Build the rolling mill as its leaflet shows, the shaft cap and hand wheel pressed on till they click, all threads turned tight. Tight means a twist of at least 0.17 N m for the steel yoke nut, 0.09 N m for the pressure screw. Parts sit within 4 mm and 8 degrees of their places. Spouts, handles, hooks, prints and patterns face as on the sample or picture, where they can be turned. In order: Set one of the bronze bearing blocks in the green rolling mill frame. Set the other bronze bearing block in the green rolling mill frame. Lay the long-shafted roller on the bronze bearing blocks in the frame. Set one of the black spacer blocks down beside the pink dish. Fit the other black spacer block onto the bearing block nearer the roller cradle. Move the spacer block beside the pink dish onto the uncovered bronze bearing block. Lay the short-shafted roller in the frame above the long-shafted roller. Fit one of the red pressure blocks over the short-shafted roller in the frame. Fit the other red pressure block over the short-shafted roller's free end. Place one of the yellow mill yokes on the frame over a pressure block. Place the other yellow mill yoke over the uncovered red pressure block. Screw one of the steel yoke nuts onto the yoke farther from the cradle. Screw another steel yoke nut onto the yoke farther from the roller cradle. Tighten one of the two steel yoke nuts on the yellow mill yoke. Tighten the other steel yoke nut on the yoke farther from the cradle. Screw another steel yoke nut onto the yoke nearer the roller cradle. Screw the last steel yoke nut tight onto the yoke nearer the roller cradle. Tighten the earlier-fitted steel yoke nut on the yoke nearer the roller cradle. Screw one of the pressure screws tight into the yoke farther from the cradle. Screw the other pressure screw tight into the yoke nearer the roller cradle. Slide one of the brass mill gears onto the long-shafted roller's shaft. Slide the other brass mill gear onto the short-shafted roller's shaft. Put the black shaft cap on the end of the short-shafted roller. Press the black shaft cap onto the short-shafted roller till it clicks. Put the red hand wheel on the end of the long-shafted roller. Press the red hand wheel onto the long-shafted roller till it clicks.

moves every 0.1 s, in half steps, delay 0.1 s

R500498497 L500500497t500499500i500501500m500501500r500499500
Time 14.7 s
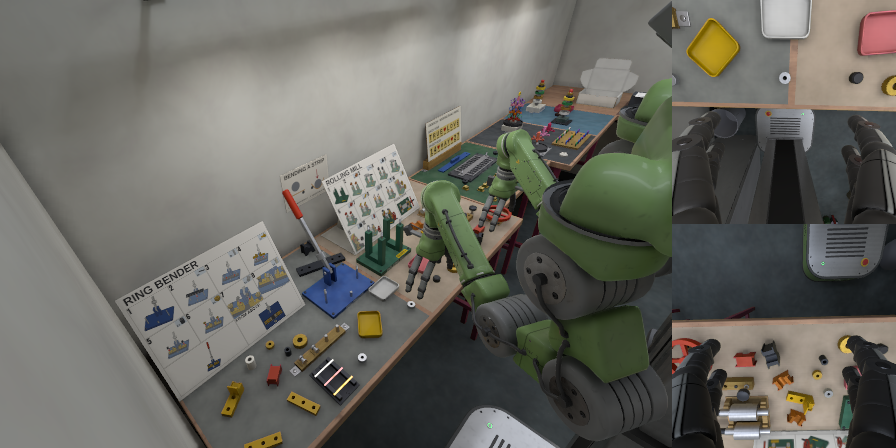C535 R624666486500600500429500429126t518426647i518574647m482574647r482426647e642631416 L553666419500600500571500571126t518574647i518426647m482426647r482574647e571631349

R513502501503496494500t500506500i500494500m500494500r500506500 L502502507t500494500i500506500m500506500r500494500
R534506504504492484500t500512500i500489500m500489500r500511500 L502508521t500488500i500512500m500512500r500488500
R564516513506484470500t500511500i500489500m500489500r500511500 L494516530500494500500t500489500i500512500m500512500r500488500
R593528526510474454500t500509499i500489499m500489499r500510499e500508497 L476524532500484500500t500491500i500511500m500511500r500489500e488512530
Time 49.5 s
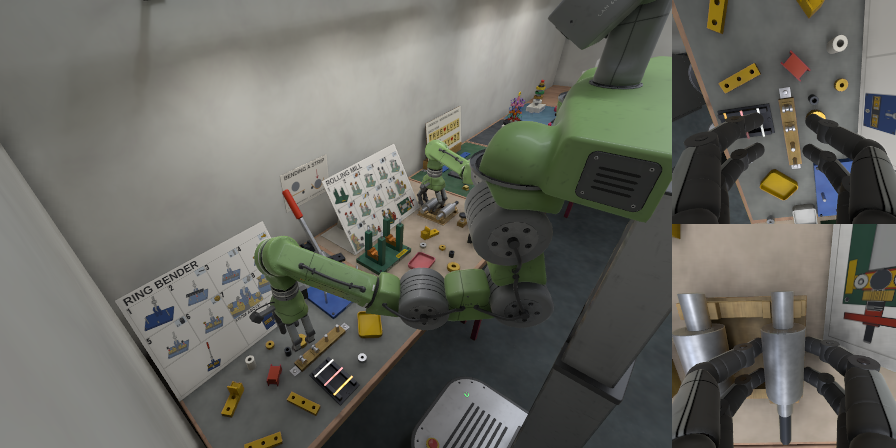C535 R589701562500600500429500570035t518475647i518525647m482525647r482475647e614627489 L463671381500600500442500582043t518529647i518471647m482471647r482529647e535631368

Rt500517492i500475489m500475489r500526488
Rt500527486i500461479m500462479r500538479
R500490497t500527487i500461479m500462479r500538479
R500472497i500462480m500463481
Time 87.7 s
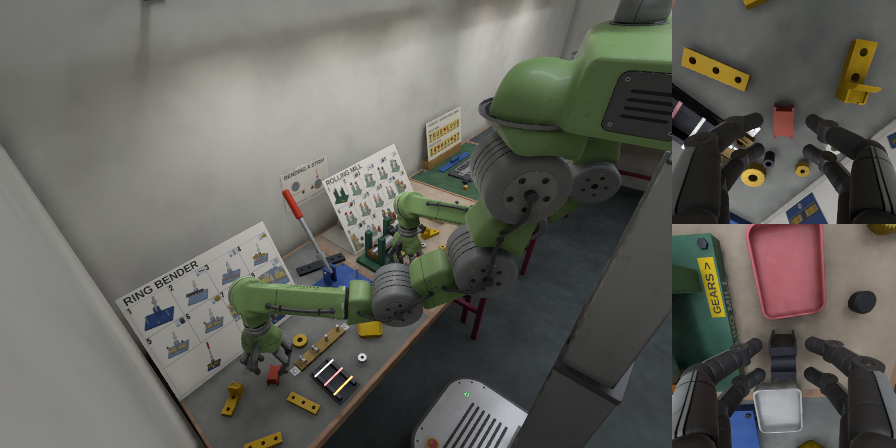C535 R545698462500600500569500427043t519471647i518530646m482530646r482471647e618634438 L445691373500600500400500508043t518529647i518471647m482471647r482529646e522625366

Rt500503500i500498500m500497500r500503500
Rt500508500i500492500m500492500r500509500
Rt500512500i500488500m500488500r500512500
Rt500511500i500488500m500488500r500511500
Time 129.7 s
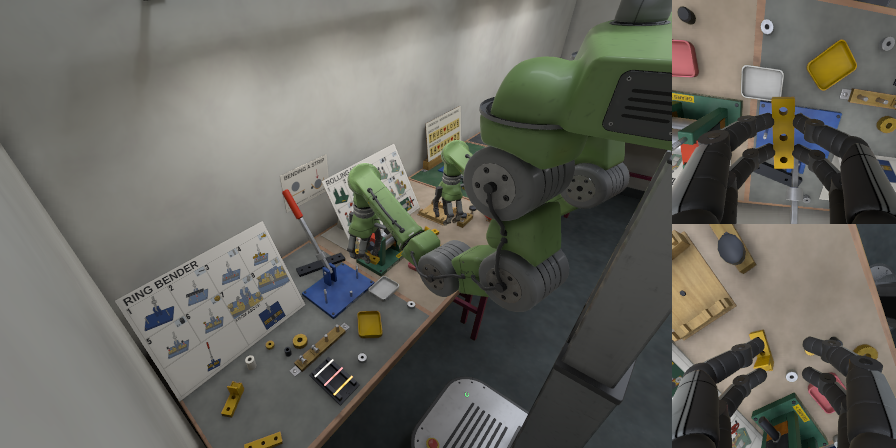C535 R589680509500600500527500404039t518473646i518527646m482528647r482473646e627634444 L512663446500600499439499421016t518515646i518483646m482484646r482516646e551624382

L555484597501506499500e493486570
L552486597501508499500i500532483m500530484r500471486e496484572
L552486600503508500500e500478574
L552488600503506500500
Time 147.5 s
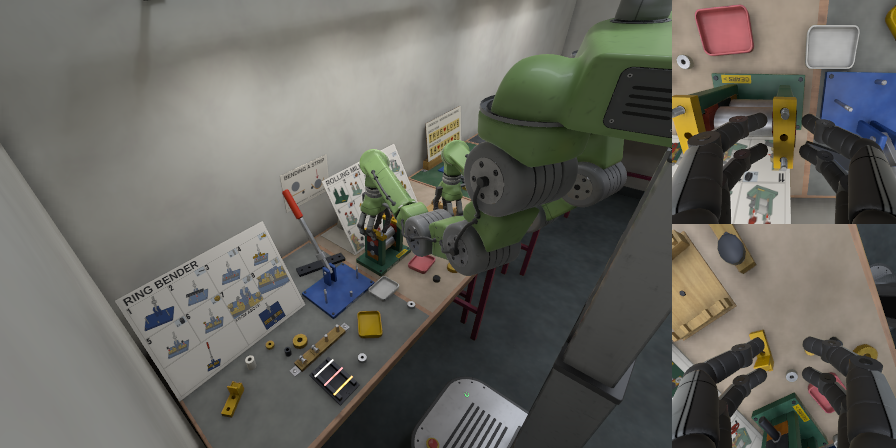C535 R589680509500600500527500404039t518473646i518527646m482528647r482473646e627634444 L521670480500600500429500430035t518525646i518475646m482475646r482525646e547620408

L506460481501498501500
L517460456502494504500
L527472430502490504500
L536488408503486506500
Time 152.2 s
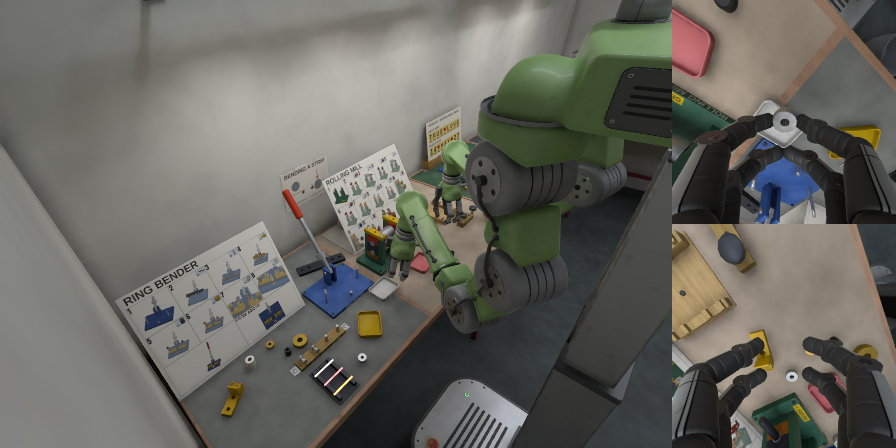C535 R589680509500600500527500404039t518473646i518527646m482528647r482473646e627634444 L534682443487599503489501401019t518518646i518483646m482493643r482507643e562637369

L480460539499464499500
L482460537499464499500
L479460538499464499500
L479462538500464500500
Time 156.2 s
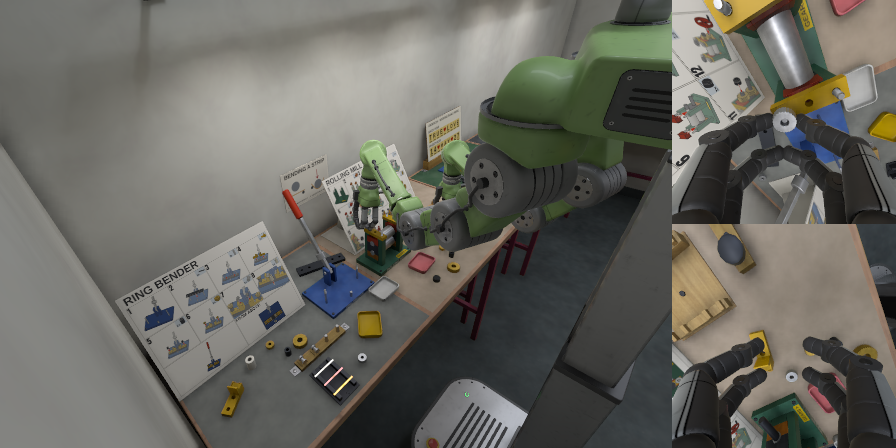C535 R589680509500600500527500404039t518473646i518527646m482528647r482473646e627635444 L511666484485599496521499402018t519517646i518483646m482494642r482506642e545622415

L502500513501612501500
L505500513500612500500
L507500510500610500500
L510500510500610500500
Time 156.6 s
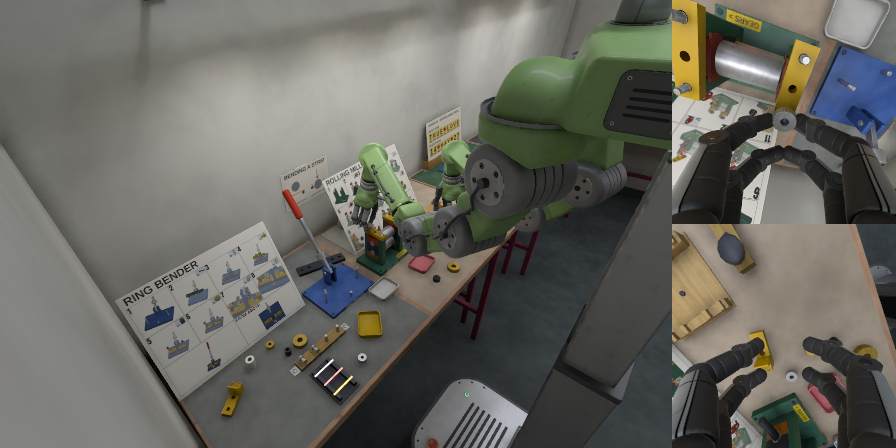C535 R589680509500600500527500404039t518473646i518527646m482528647r482473646e627635444 L512666488487599509443500418018t519517646i518483646m482494642r482506642e546624412

L513500507501610499500
L513500504501610499500
L514500499500610500500
L514500497500610500500
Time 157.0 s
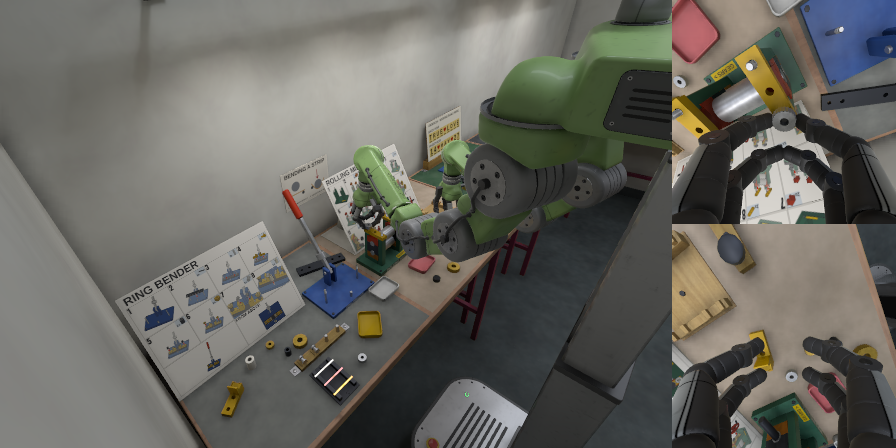C535 R589680509500600500527500404039t518473646i518527646m482528647r482473646e627635444 L515666490498599515401500485018t519516646i518483646m482494642r482506642e544624411

L514500494501610499500
L514500491501612499500
L511500488500612500500
L509500487500612500500
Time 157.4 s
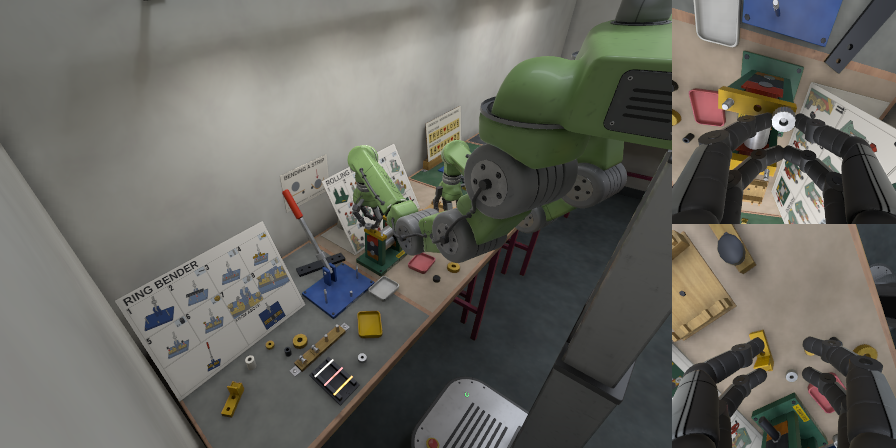C535 R589680509500600500527500404039t518473646i518527646m482528647r482473646e627635444 L518666489510599512421501562018t519516646i518482647m482494642r482506642e542621412

L506500484501612499500
L504498481501610499500
L501500482500610500500
L498500482500610500500
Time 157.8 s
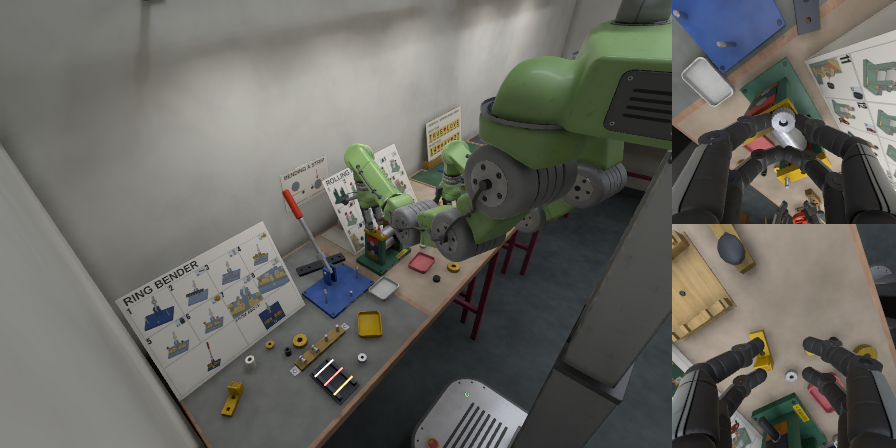C535 R589680509500600500527500404039t518473646i518527646m482528647r482473646e627635444 L520666486516599501491500600018t518516646i518482647m482494642r482506642e541616415

L494498483500612500500
L492498485500612500500
L488498486500612500500
L487500488500610500500
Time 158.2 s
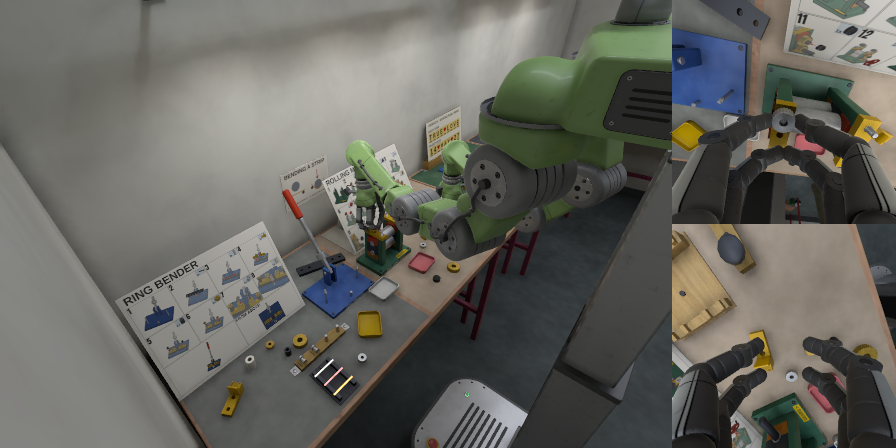C535 R589680509500600500527500404039t518473646i518527646m482528647r482473646e627635444 L519666482512599489566500575018t518516646i518482647m482494642r482506642e541610418

L486498492500608500500
L484498494500602500500
L487498496500588500500
L491498497500554500500
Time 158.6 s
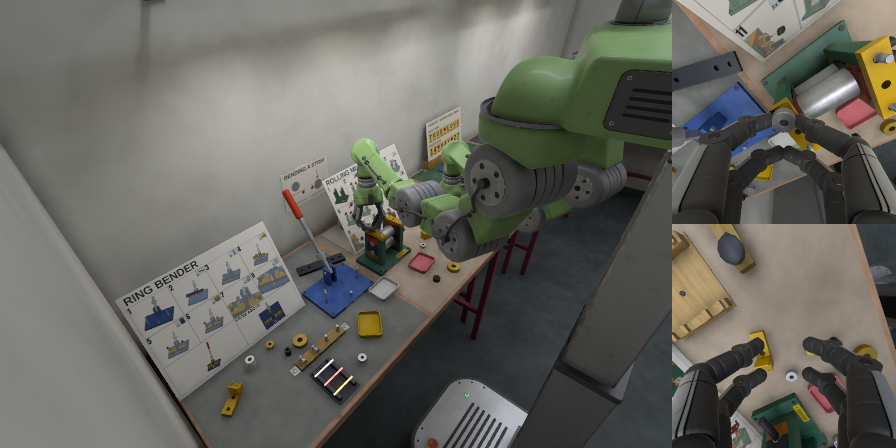C535 R589680509500600500527500404039t518473646i518527646m482528647r482473646e627635444 L516666480501599484600500506018t518516646i518483647m482494642r482506642e543606418

hold
hold
L500498497501500501500
hold
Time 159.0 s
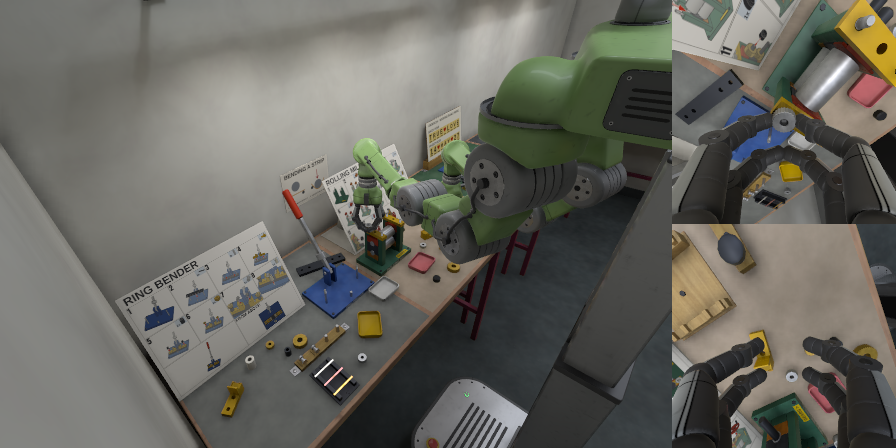C535 R589680509500600500527500404039t518473646i518527646m482528647r482473646e627635444 L515666481498599484598499482018t518516646i518483646m482494642r482506642e543605418

hold
Lt500488495i500519492m500508496r500492496
Lt500496499i500507498m500503499r500497499
Lt500501500i500499500m500499500r500501500
L500500497t500501500m500499500r500501500
L500500497t500501500i500498500m500498500r500502500
Lt500502500i500498500m500498500r500502500
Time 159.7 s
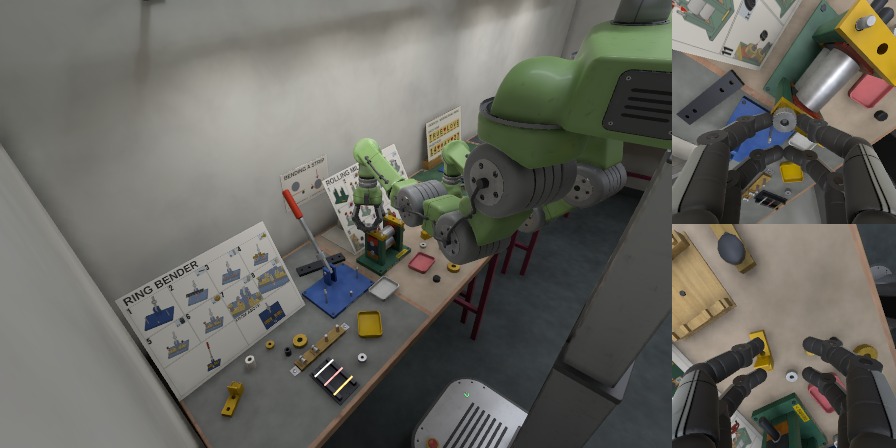C535 R589680509500600500527500404039t518473646i518527646m482528647r482473646e627635444 L515666481497599484598500482022t518519647i518481647m482493643r482507643e543606418

Lt500505500i500495500m500492501r500508501
Li500496499m500489502r500511502
Lt500502500i500498500m500489503r500511503
Lm500492503r500508503
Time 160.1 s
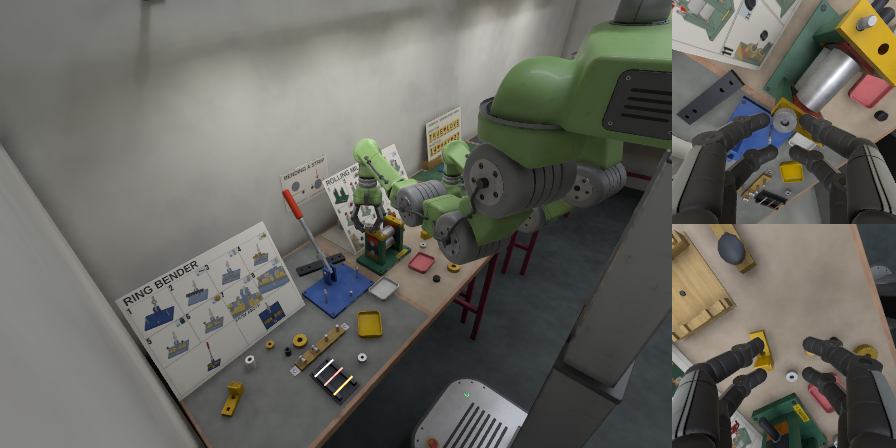C535 R589680509500600500527500404039t518473646i518527646m482528647r482473646e627635444 L515666481497599484598500482030t518524647i518477646m482484644r482516644e543606418

L501498499500494500500m500495502r500505502
L504498498500464500500
L508498500500430500500m500498500r500502500e490492507
L513498501500406500500
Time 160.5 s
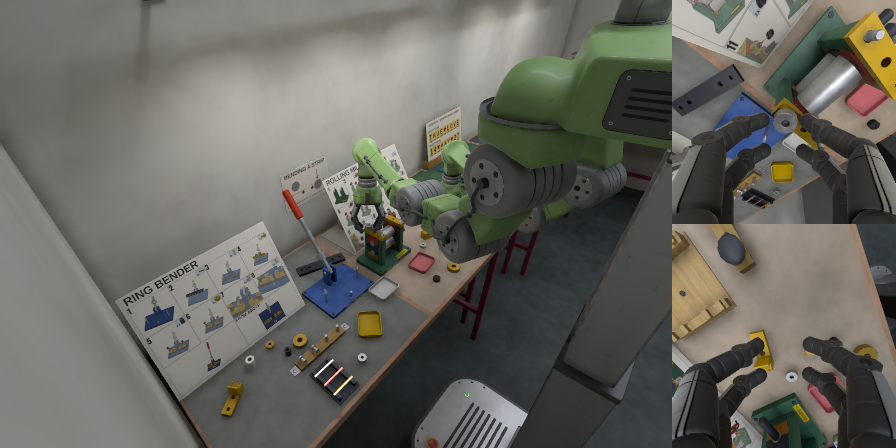C535 R589680509500600500527500404039t518473646i518527646m482528647r482473646e627635444 L515666481500599484600500500030t518523647i518477647m482478646r482522647e543606418

L514498502500396500500
L511500502500392500500
L512498505500390500500
L510498507500390500500
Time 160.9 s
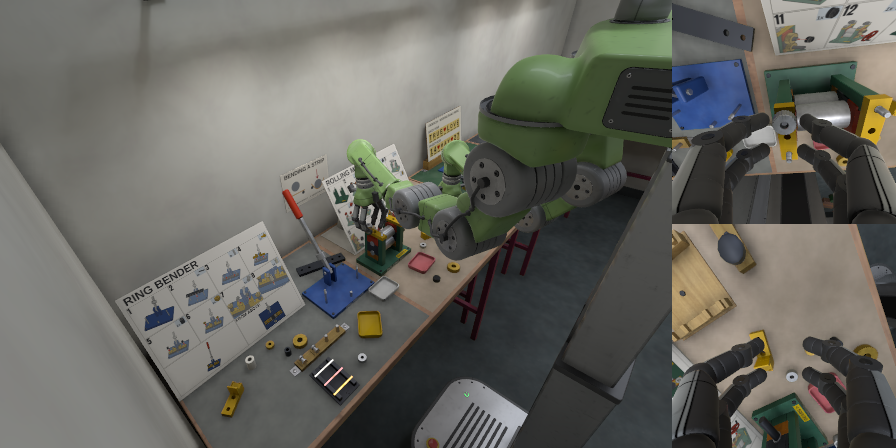C535 R589680509500600500527500404039t518473646i518527646m482528647r482473646e627634444 L518666482511599488572500569030t518523647i518477647m482477646r482523647e541607418

L507498510500390500500
L505500510500390500500
L500498511500392500500
L498500511500392500500
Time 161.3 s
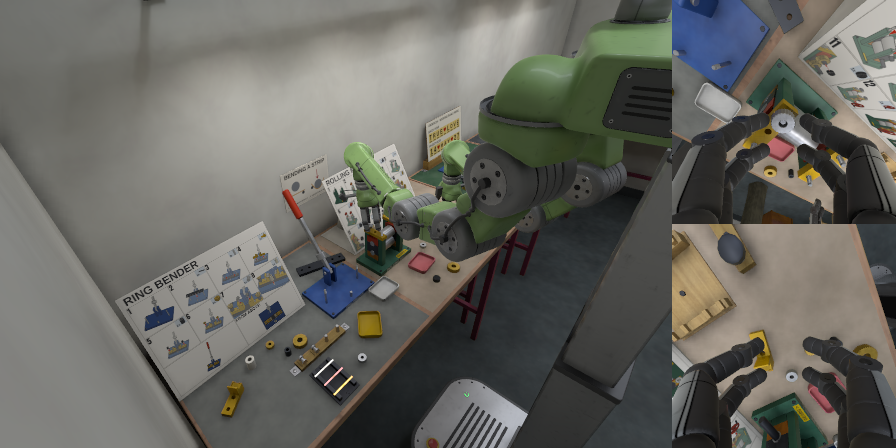C535 R589680509500600500527500404039t518473646i518527646m482528647r482473646e627634444 L520666485516599499500501600030t518523647i518477647m482477646r482523647e540613416

L496498510500390500500
L495498509500390500500
L490498507501390501500
L489500506499390501500
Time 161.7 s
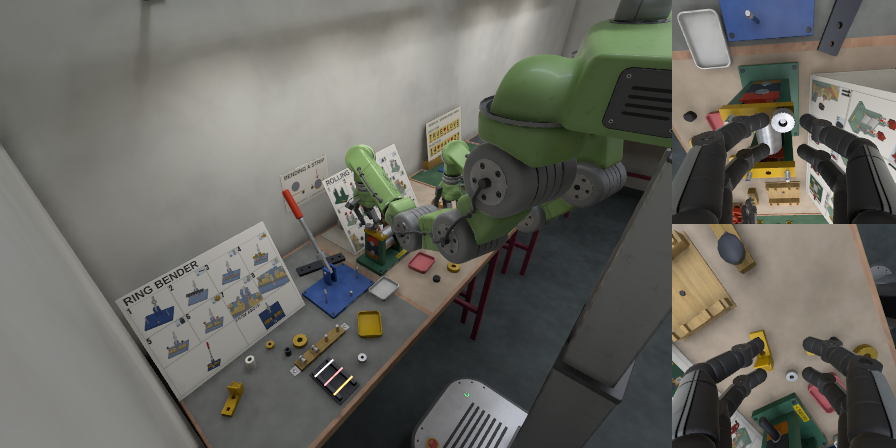C535 R589680509500600500527500404039t518473646i518527646m482528647r482473646e627634444 L518666488512599511428500570030t518523647i518477647m482477646r482523647e542619412

L489500503500390500500
L486498501500390500500
L486500498500390500500
L486498495500390500500
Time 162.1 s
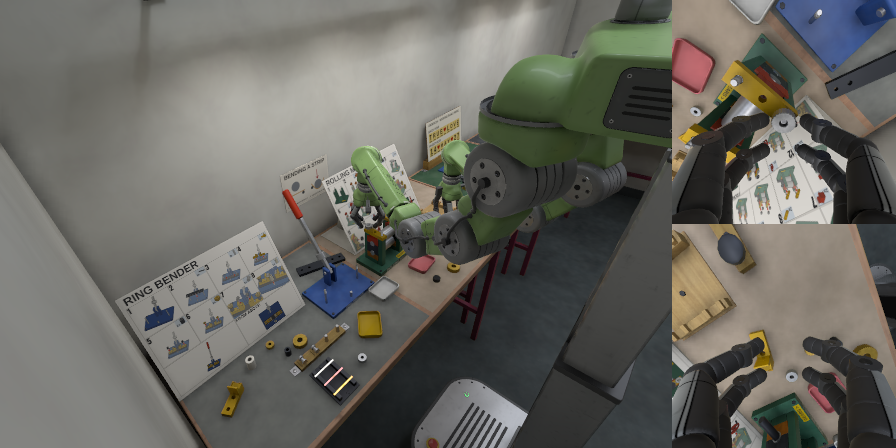C535 R589680509500600500527500404039t518473646i518527646m482528647r482473646e627634444 L515666489500599516400500496030t518523647i518477647m482477646r482523647e544623410

L488498492500390500500
L490498490499390501500
L490498488499392501500
L492498485500392500500
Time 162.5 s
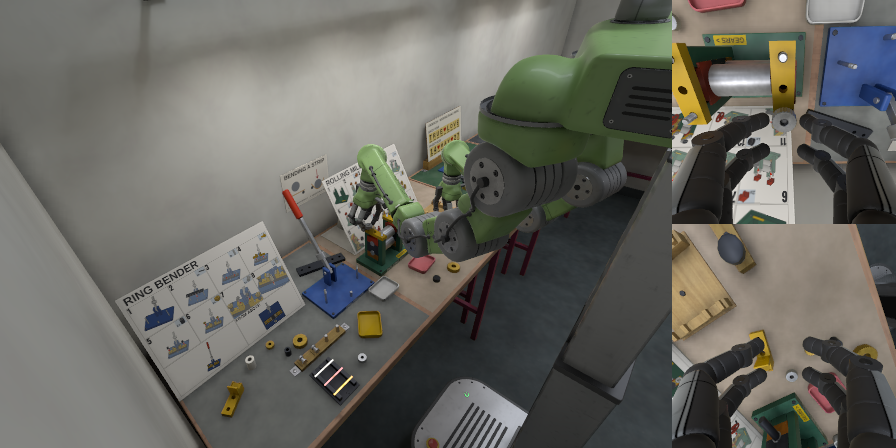C535 R589680509500600500527500404039t518473646i518527646m482528647r482473646e627634444 L512666488488599510434499425030t518523647i518477647m482477646r482523647e546624411

L495500485500390500500
L498498485500390500500
L501498482501390501500
L502498483500392503500
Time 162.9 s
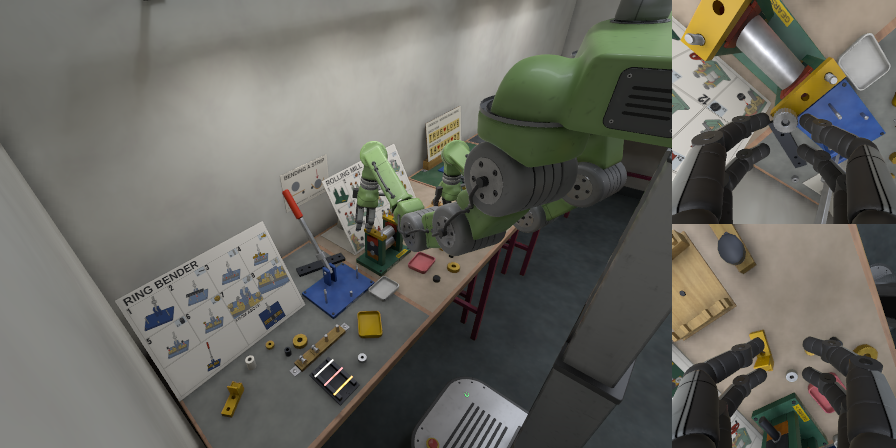C535 R589680509500600500527500404039t518473646i518527646m482528647r482473646e627634444 L511666485485599498508500400030t518523647i518477647m482477646r482523647e546622414

L506500484500392500500
L509496487500390500500
L509498487500392500500
L510498490500400500500
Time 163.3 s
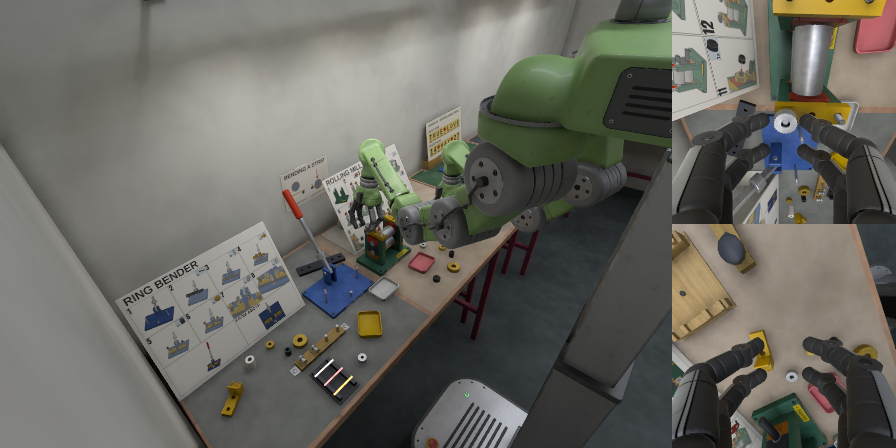C535 R589680509500600500527500404039t518473646i518527646m482528647r482473646e627634444 L513666482490599487577500437030t518523647i518477647m482477646r482523647e545619418

L511498491500414500500
L508496494500448500500
L504498496
L500498497500498500500
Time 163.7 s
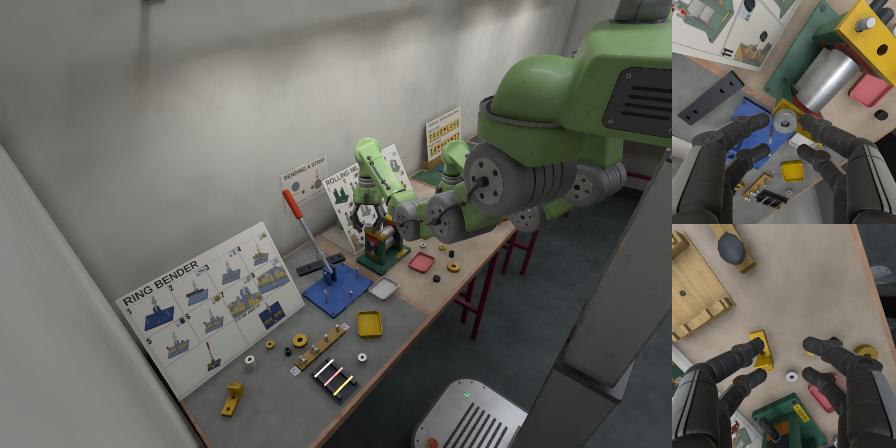C535 R589680509500600500527500404039t518473646i518527646m482528647r482473646e627634444 L515666481497599484598500482030t518523647i518477647m482477646r482523647e543618419

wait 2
Lt500496500i500503500m500502500r500497500
L501498496503502500500t500494500i500505500m500508500r500492500
Lt500494500i500505500m500510500r500495500
Lt500497500i500505500m500505500r500495500
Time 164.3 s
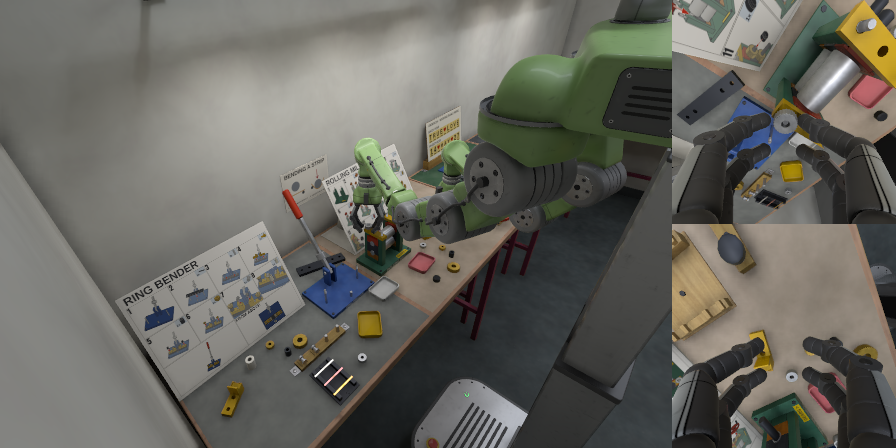C535 R589680509500600500527500404039t518473646i518527646m482528647r482473646e627634444 L515666481497599484598500482025t518520647i518479647m482479646r482520647e543618419

L500498497t500500499i500506500m500504500r500495500
L499498499500506500500t500492497i500509497m500508497r500492497
L496498499500536500500t500480491i500526487m500524488r500476488
L492498500500570500500t500469484i500538476m500535477r500465477
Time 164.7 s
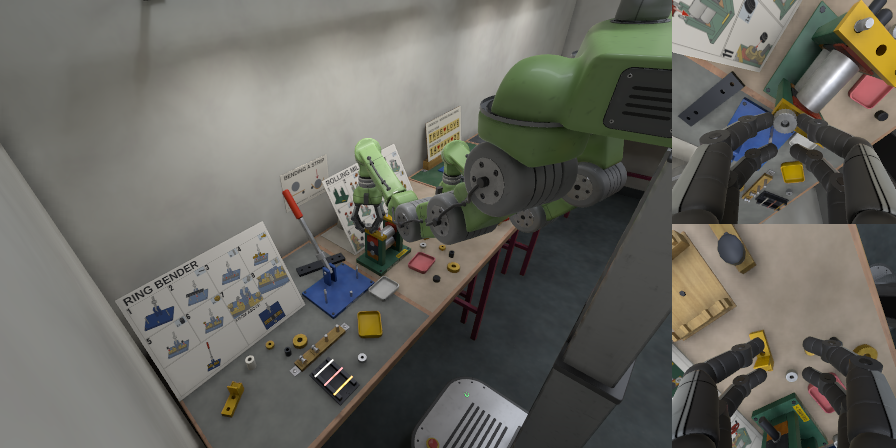C535 R589680509500600500527500404039t518473646i518527646m482528647r482473646e627634444 L515666481497599485598500480020t518519647i518483647m482487646r482513646e543618419

L490498502501592501500t500469483i500538475m500529480
L490496505501604501500t500470484i500537477m500527483r500474483
L490496507500608500500t500471485i500537478m500526484r500475484
L493498510500610500500
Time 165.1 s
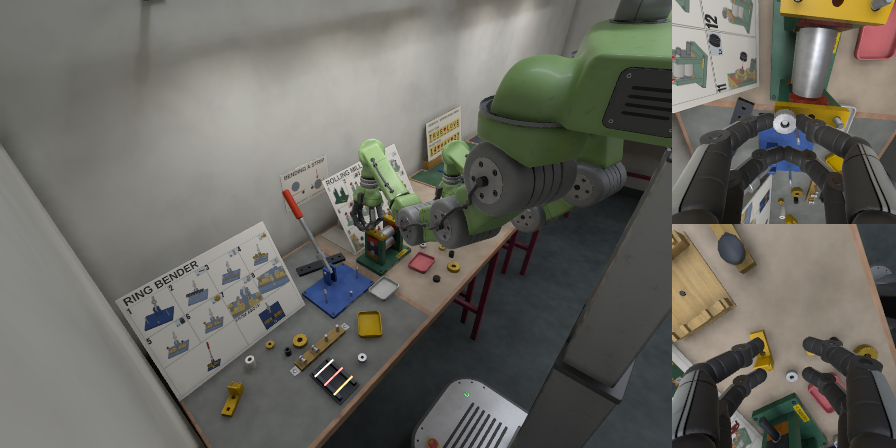C535 R589680509500600500527500404039t518473646i518527646m482528647r482473646e627634444 L513666482488599490568500427017t519517646i518484646m482496642r482505642e545620417

L495496512501610501500t500472486
L498496511501608501500i500536479m500525484r500475485
L500498511500608500500
L503498511500608500500
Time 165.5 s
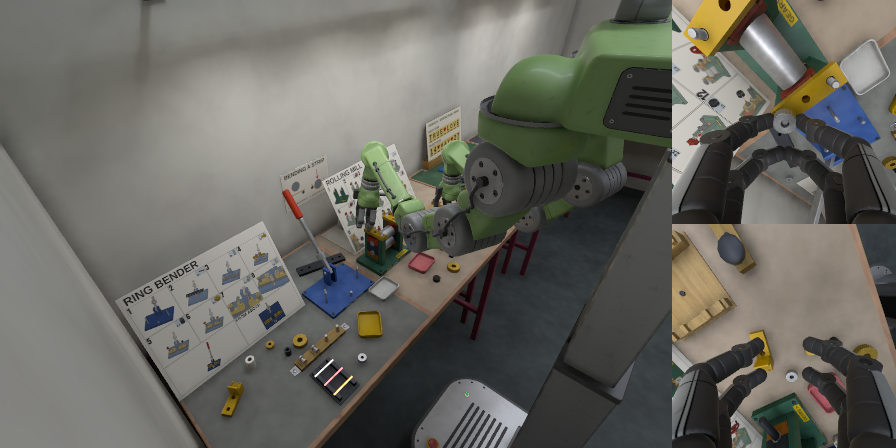C535 R589680509500600500527500404039t518473646i518527646m482528647r482473646e627634444 L512666485484599501494500400017t519517646i518484646m482496642r482506642e546623413

L506498511500610500500m500524485r500476485
L507498510500610500500
L510498507500608500500
L512498505500608500500t499473487i500535480
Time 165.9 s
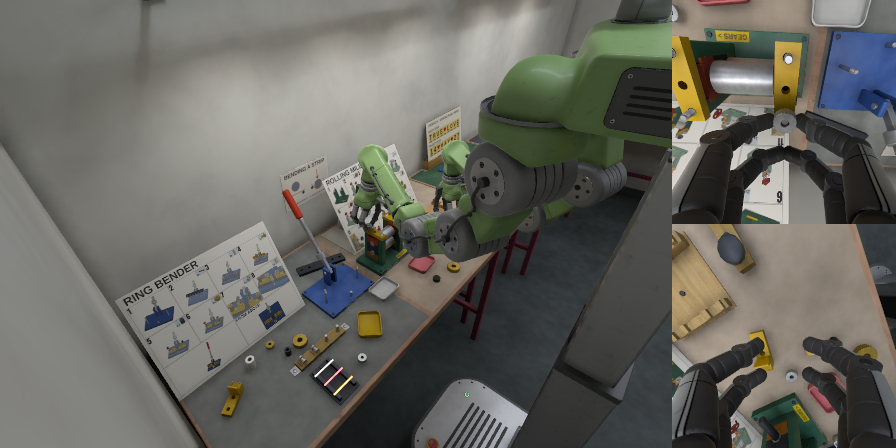C535 R589680509500600500527500404039t518473646i518527646m482528647r482473646e627634444 L513666488490599512424500435017t519517646i518484646m482496642r482506642e546624411

L513498501500610500500
L514498499500610500500
L514498497501610499500t500474487m500523486r500477486
L514498494500610500500e489490509
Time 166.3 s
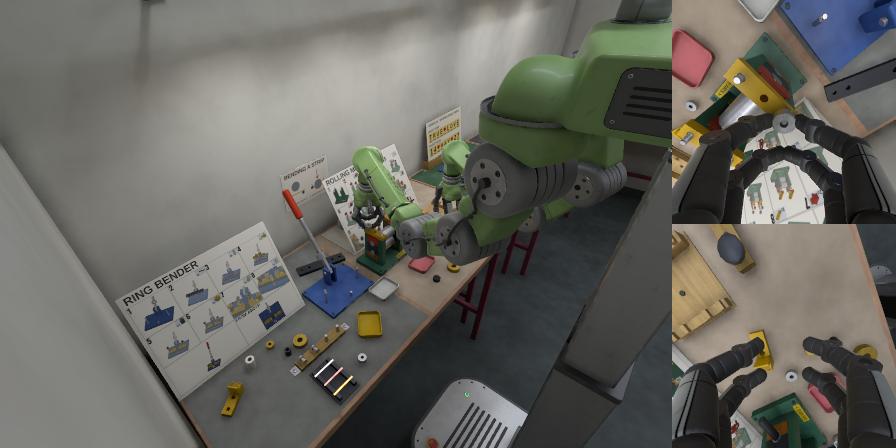C535 R589680509500600500527500404039t518473646i518527646m482528647r482473646e627634444 L516666489501599516400500510017t518516646i518483646m482496642r482506642e544623410

L512498492500610500500t500475488i500535481r500477487e489488512
L511498488500610500500e488484516
L509498487500610500500
L508498486500610500500t500476489m500522487r500478487
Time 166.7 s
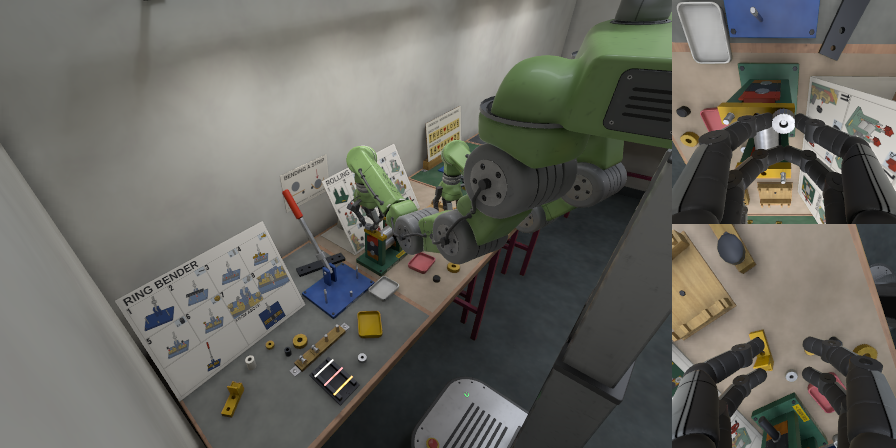C535 R589680509500600500527500404039t518473646i518527646m482528647r482473646e627634444 L519666488512599510438499578017t519516646i518483646m482496642r482506642e542621412

L504498484500608500500t500477489i500534481m500521487
L501498484500608500500i501534482m500521488r500479488
L498498485499610501500t500478489i501533482m500520488r500480488
L495498485499610501500
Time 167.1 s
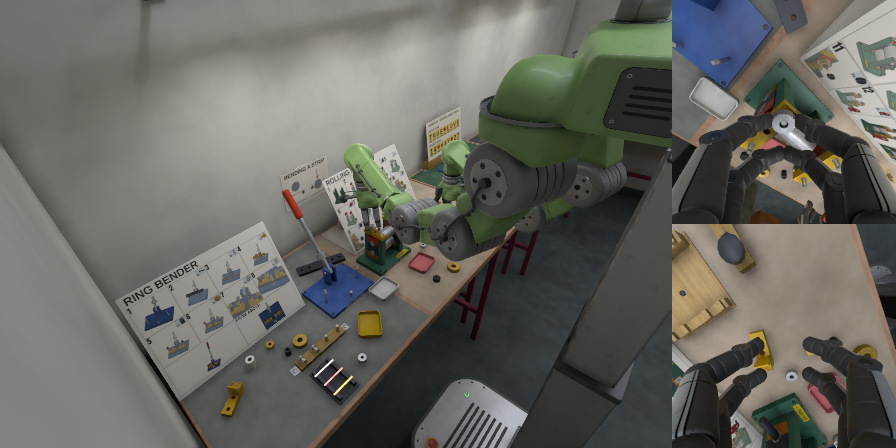C535 R589680509500600500527500404039t518473646i518527646m482528647r482473646e627634444 L520667485516599499513499599017t519516646i518483646m482496642r482506642e541615415

L492498485500610500500t500478490i501532483m500519489r500481489
L491498486500610500500i501532483
L488498489500610500500i501532483
L487498491500608500500i501532483
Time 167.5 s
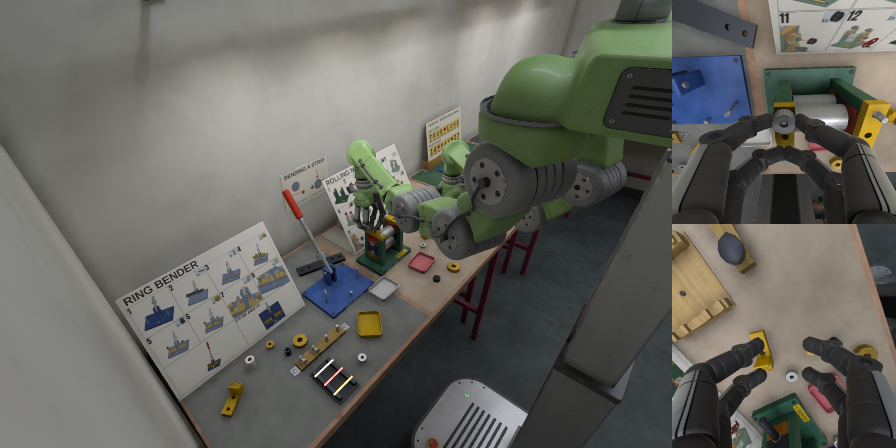C535 R589680509500600500527500404039t518473646i518527646m482528647r482473646e627634444 L518667482509599487581500559017t519516646i518483646m482495642r482506642e541609418

L487498493501602501500t500478490
Re499502501 L489498498501586501500i501531484r500482490e507482498
L493498499500552500500e504484501
L497498497t499479490i501530484m500518490
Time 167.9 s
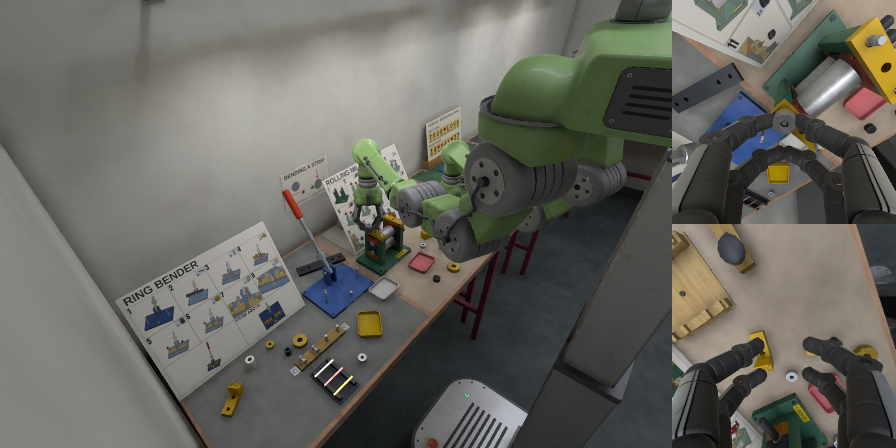C535 R589680509500600500527500404039t518473646i518527646m482528647r482473646e627635444 L515667481498599485600500490017t519516647i518483646m482495642r482506642e543606418

hold
hold
Lt500484493i501523489m500514493r500487493
Lt500494498i500508497m500505498r500495498
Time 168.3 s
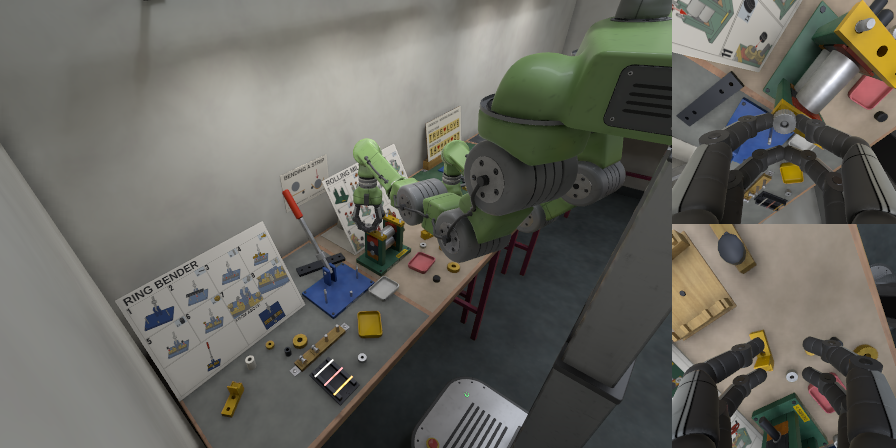C535 R589680509500600500527500404039t518473646i518527646m482528647r482473646e627635444 L515667481497599484598500482017t518517647i518483646m482495642r482506642e543605418

Lt501500500i500499500m500499500r500501500
Lt500501500i500499500r500501500
Lt500501500i500499500m500499500r500501500
Lt500502500i500498500m500498500r500502500
Lt500505500i500495500m500492501r500508501
Lt500506499m500488502r500511502
Lt500503500i500498500m500488503r500511503
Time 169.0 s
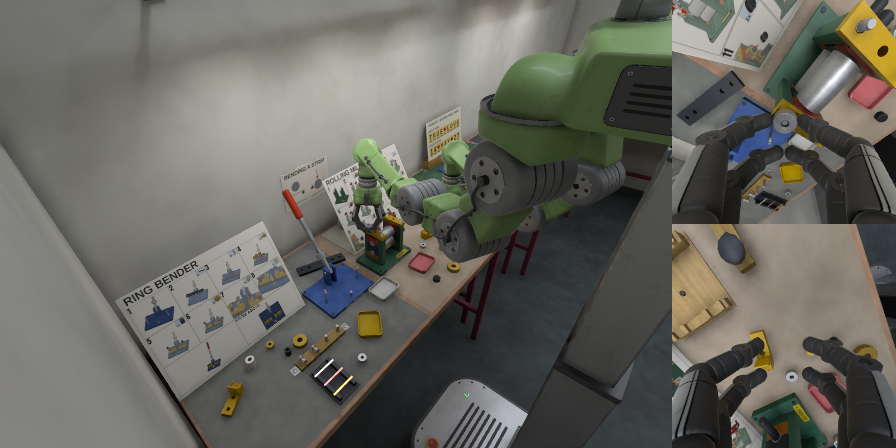C535 R589680509500600500527500404039t518473646i518527646m482528647r482473646e627635444 L515666481497599485598500482026t518521647i518480647m482491643r482510643e543605418

Lt500499500m500491502r500508502
L500498497500496500500t500498500
L506498497500464500500m500497501r500503501
L511498497500428500500
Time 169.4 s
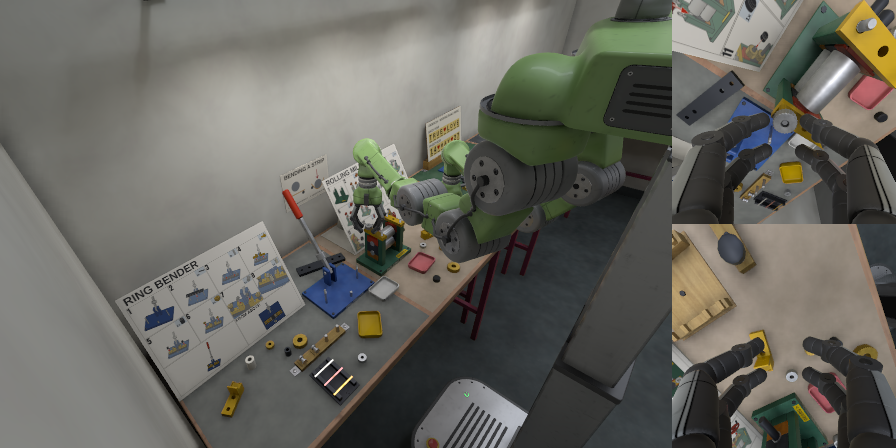C535 R589680509500600500527500404039t518473646i518527646m482528647r482473646e627635444 L515666481497599484599500483030t518523647i518477647m482479646r482521646e543605418

L513500498500404500500
L513500501500392500500m500499500
L513498504500388500500
L512498505501388499500
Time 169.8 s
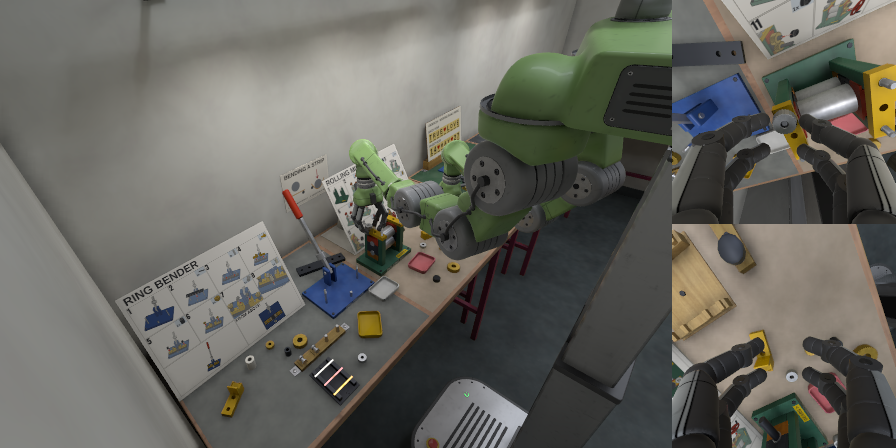C535 R589680509500600500527500404039t518473646i518527646m482528647r482473646e627635444 L518667481507599486589500546030t518523647i518477647m482478647r482523647e542607418

L509498508501388499500
L507500510500386500500
L503498511500386500500
L500498511500388500500
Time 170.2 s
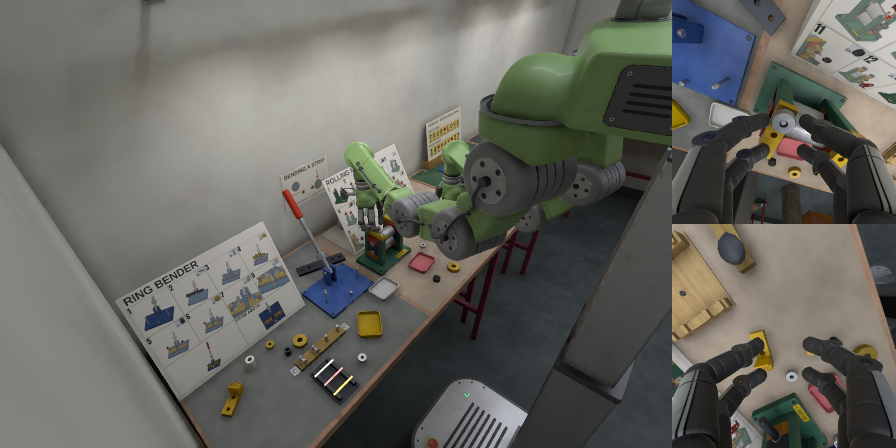C535 R589680509500600500527500404039t518473646i518527646m482528647r482473646e627635444 L520666484515599496526500596030t518523647i518477647m482477647r482523647e541613416

L498498511500386500500
L495500512500386500500
L492498509501386499500
L490498507501388499500
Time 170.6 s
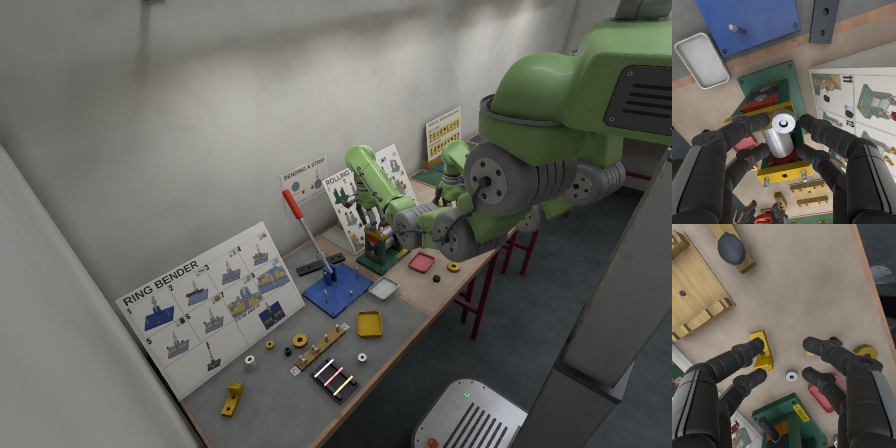C535 R589680509500600500527500404039t518473646i518527646m482528647r482473646e627635444 L519667487513599509446500584030t518523647i518477647m482477647r482523647e542619412

L489498506500388500500
L487500502500386500500
L487498499500386500500
L487500496500386500500
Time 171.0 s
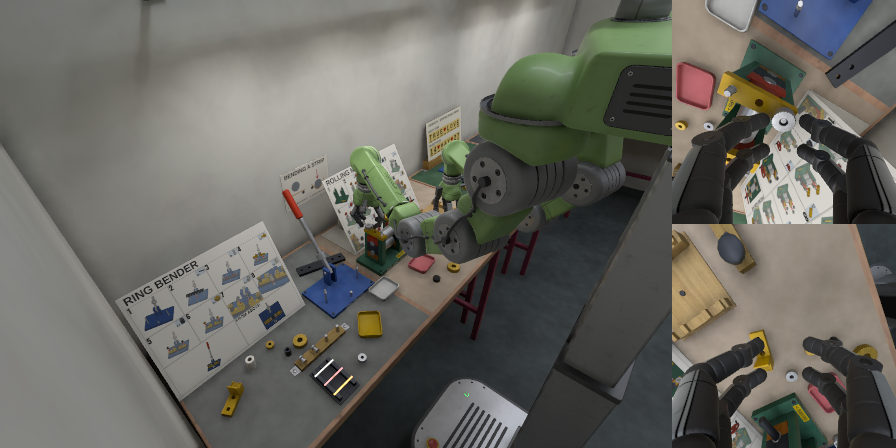C535 R589680509500600500527500404039t518473646i518527646m482528647r482473646e627635444 L516666489503599516402500518030t518523647i518477647m482477647r482523647e544623410

L486498495500388500500
L487498491501388499500
L488498486501386499500
L492500485500386500500
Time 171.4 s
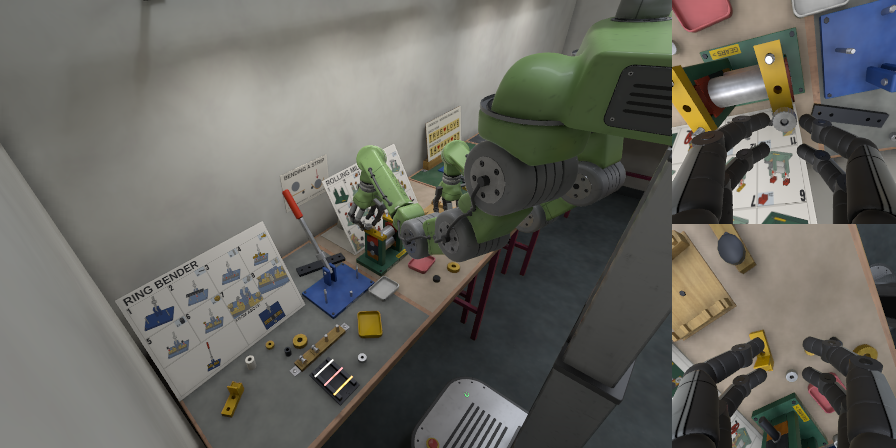C535 R589680509500600500527500404039t518473646i518527646m482528647r482473646e627635444 L513666489490599513420500439030t518523647i518477647m482477647r482523647e546624410

L494498486500388500500
L497498483500388500500
L499498483500396500500
L502498486500410500500
